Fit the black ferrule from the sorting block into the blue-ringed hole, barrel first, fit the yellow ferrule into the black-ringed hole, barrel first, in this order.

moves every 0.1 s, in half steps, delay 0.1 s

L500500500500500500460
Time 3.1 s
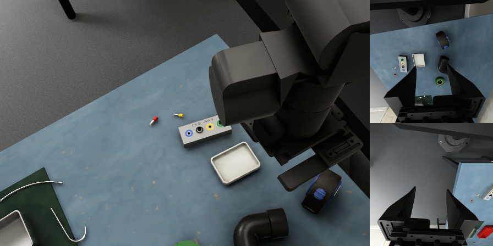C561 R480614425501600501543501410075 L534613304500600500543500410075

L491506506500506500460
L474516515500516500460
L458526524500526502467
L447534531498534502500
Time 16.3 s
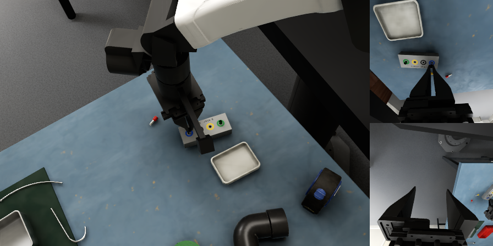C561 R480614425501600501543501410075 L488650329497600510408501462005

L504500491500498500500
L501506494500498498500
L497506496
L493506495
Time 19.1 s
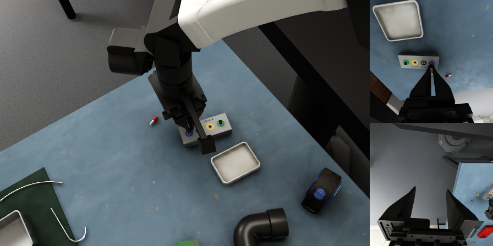C561 R480614425501600501543501410075 L488650329496599509407500462005

L504524501
hold
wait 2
L503508493500500500500
L502496487500498502500
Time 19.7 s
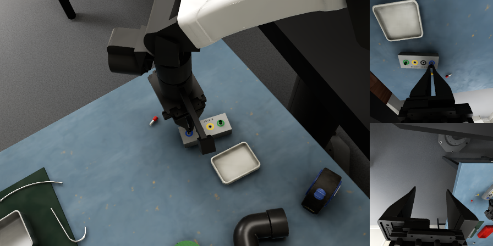C561 R480614425501600501543501410075 L488650329496599510407500462005

L502498491500498500500
L499504494500498498500
L495506497
L491506498
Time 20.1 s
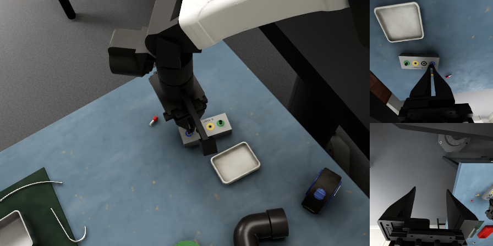C561 R480614425501600501543501410075 L489650328496599509408500461005

L489506496500500500500
L491506496
L497504496
L504504497
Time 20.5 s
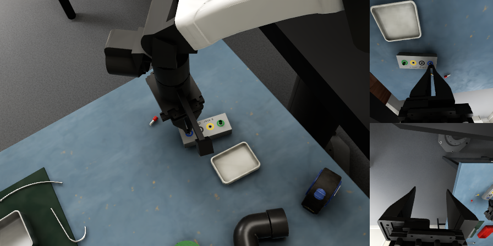C561 R480614425501600501543501410075 L487650328496599509408500461005

L507514495
L509524494
L509526496499500496500
hold
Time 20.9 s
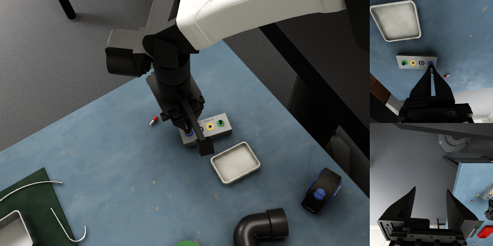C561 R480614425501600501543501410075 L487650328495599510408499461005

L509524496
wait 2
L505512505499502494500
L503502514499504494500
L500498510
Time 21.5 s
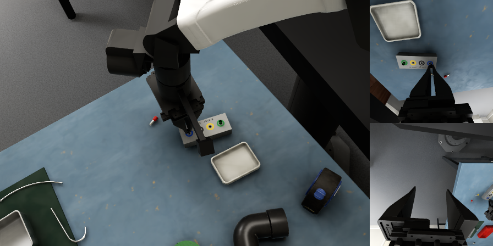C561 R480614426501600501543501410075 L488650328495599509408499462005

L500496508500502500500
L501498504
L507500503500502500500
L511500502
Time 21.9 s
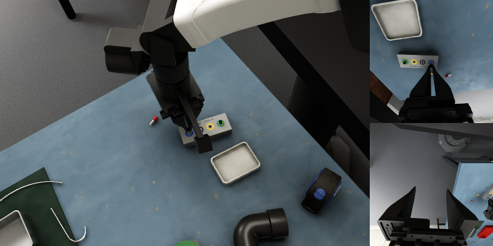C561 R480614426501600501543501410075 L488650329497600509407501463005

L510498500
L506502501500500498500
L501506504
L500512502
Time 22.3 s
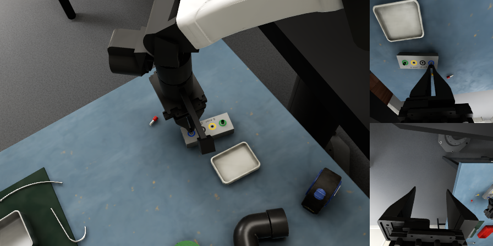C561 R480614426501600501543501410075 L489651329497600509407501463005

L501516504
L501516504
hold
hold
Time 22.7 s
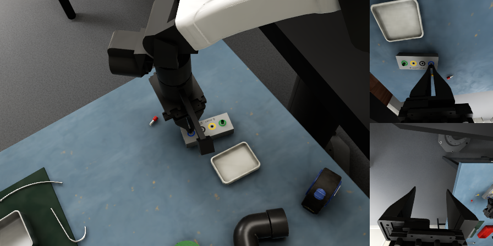C561 R480614426501600501543501410075 L489652329498600509407501463005

hold
hold
L502512498
L501516494502500498500
L500510498502502500500
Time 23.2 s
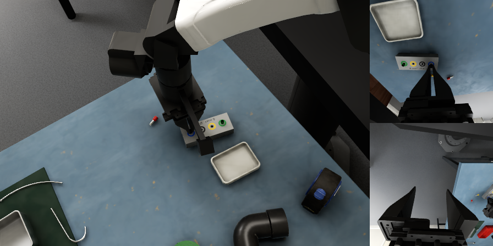C561 R480614425501600501543501410075 L489653329498600509407501463005

L498502498502502502500
L498500498
hold
hold
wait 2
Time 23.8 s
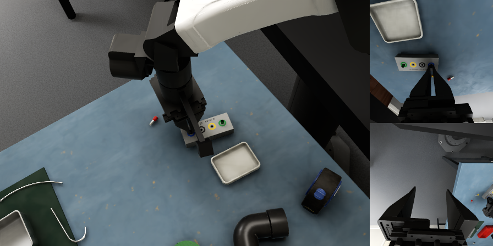C561 R480614425501600501543501410075 L489653329498599510407502464005

L497498496500500502510
L497498496500500502508
L498500498
hold
L497492496502496502500
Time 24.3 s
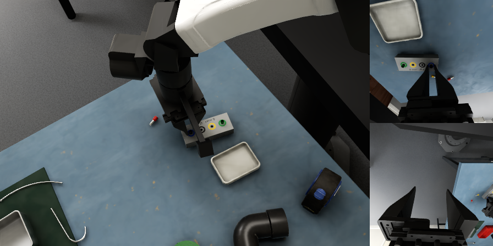C561 R480614425501600501543501410075 L489653329498599510407501464013

L498484498507488503500
L496474503509480504500
L495466507512472508500
L492464512512468510504
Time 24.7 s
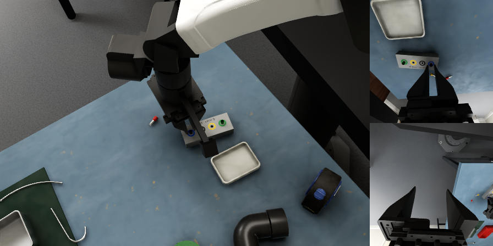C561 R480614425501600501543501410075 L488651329496599513410502456013

L488466514512466512500
L490472520512466512500
L491478528512468512500
L491484528512468512500
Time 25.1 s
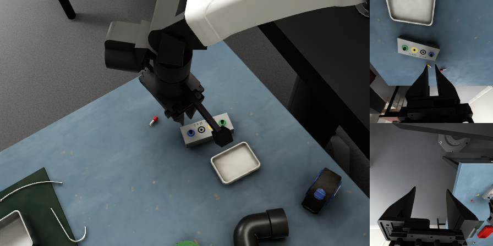C561 R480614425501600501543501410075 L487646332485597519422500438017

L489490527510468512500
L489494527509468513500
L489496527509466515500
L488500525509466515500
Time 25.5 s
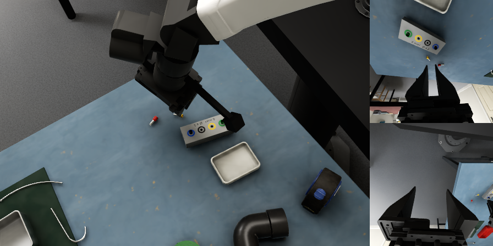C561 R480614426501600501543501410075 L485645337474594521437499423017

L490504522509466515500
L493508518507470513500
L496508511504474511500
L497506507504480509500
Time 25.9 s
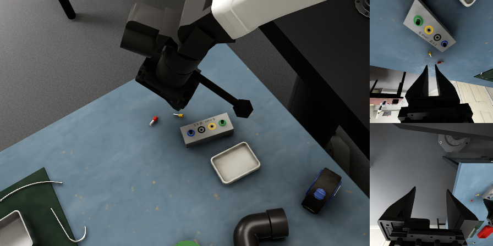C561 R480614425501600501543501410075 L483646341462591519454499411017

L497504505504484509500
L498506502501490506500
L500514502
L502512502500498500500
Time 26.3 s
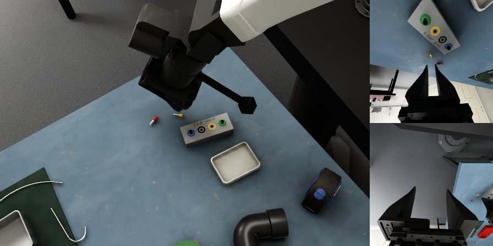C561 R480614425501600501543501410075 L483649341457589516463499407017

L502510502
hold
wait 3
L500510498501500508500
L497514494506500519500
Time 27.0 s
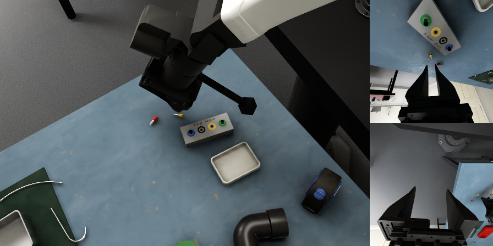C561 R480614425501600501543501410075 L483649341457589516463499407017

L497522496509502527500
L495522497512502532500
L494516499512502530500
L496510499508502523500
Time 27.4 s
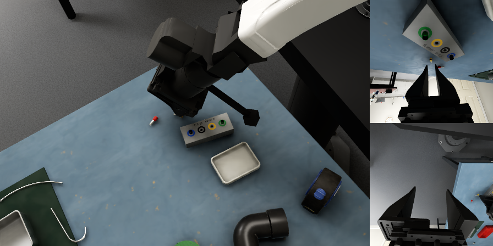C561 R480614425501600501543501410075 L483654341445581521463498407017

L498512498
L502520500
L502520500
L502520498
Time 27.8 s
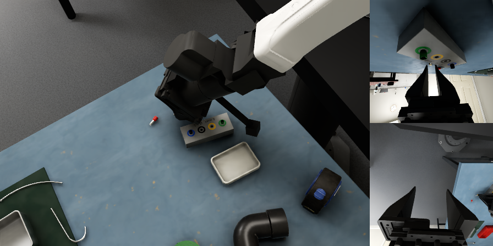C561 R480614425501600501543501410075 L482657341437574524462498407017

L504518499
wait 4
L505498505500502498500
L504488509500504500500
L507496507500502498500
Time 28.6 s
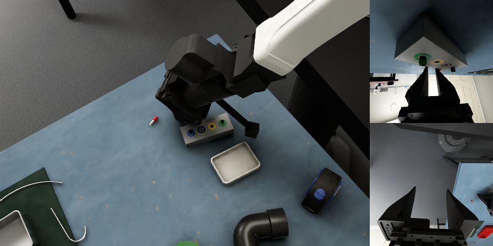C561 R480614425501600501543501410075 L482658341436573524462498408017

L507506505500502498500
L505510505
L505510505
L505512503
hold
L505512503
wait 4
L505514503500500498493
hold
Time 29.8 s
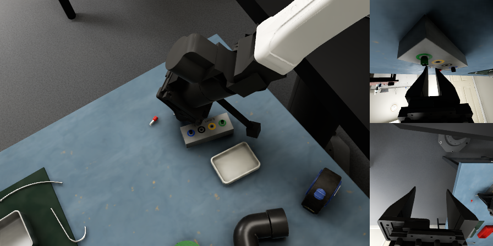C561 R480614425501600501543501410075 L483658341437574524462498408017

L504512501498500500496
hold
L508516500499502496497
hold
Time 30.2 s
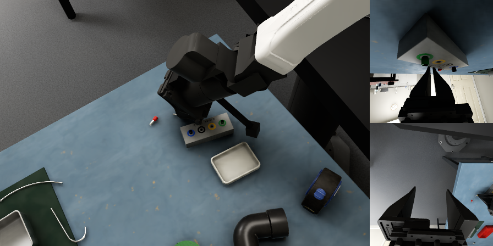C561 R480614425501600501543501410075 L483658342436573524462497408006

hold
hold
L505498495500508498500
L502484491500518498500
L502474489502530500500
